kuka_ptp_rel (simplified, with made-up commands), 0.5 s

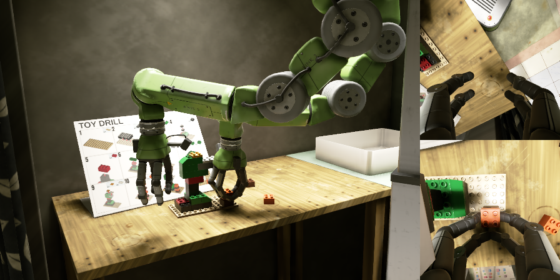R joints -41 -8 28 71 139 107 -54, 395 38 43, 12 -4 -99, -49 -87 -2, 25, tips 19 -19 145, 18 22 145, -18 6 141, -18 -4 141. L joints 16 -26 59 67 137 124 60, 419 298 122, 0 0 -100, -50 87 0, 57, tips 18 37 147, 18 -37 147, -18 -37 146, -18 36 146. Torso joints 842. Base. Camera -233 901 427, 61 -77 -20, -79 -62 -4

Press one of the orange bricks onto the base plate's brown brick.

R: PTP_REL {A1 -0.04, A2 -0.79, A3 1.43, A4 1.06, A5 -1.18, A6 2.34, A7 -1.04}
R: GRIP(9.7)
L: PTP_REL {A1 0.02, A2 -0.33, A3 0.17, A4 0.29, A5 -0.04, A6 0.07, A7 -0.06}
L: GRIP(57.9)
